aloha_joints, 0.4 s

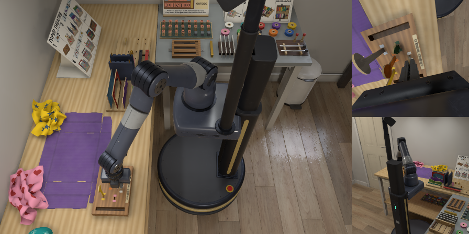R joints -53 58 74 0 47 -39, 373 421 79, 1 0 -100, -100 -5 -1, 3. Torso joints 579. Base. Camera 104 876 1293, 4 -56 -83, -100 -7 0
[-0.934, 1.015, 1.297, -0.009, 0.819, -0.681, 0.03, 0.579, 0.000, 0.000, 0.000]

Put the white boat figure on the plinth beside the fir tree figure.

[-0.933, 1.035, 1.293, -0.009, 0.803, -0.681, 0.00, 0.579, 0.000, 0.000, 0.000]
